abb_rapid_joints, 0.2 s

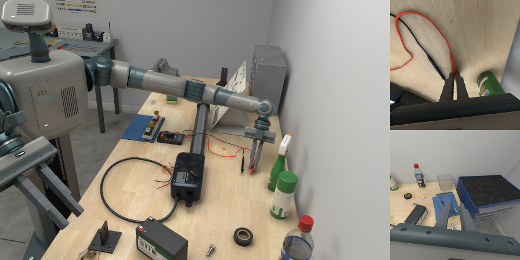R joints 121 60 -104 110 -110 56 49, 733 -323 1251, 80 15 -58, 18 -98 0, 27. L joints 71 46 -59 41 -81 86 -81, 754 480 923, 17 -50 -85, 95 32 0, 8. Torso joints 719. Base. Camera 1175 -521 1721, -51 69 -51, 78 62 6
T_ROB_R: MoveAbsJ [120.7,60.0,-103.7,110.3,-109.7,56.3,49.0], vmax, fine, tool0;
T_ROB_R: g_MoveTo 27.2;
T_ROB_L: MoveAbsJ [71.3,46.0,-58.5,41.4,-80.6,85.7,-80.7], vmax, fine, tool0;
T_ROB_L: g_MoveTo 8.2;
Set_torso [719.4];
Set_base [0.0,0.0,0.0];

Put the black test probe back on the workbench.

T_ROB_L: MoveAbsJ [70.8,45.9,-58.5,41.2,-80.6,85.3,-81.0], vmax, fine, tool0;
T_ROB_L: g_MoveTo 0.1;
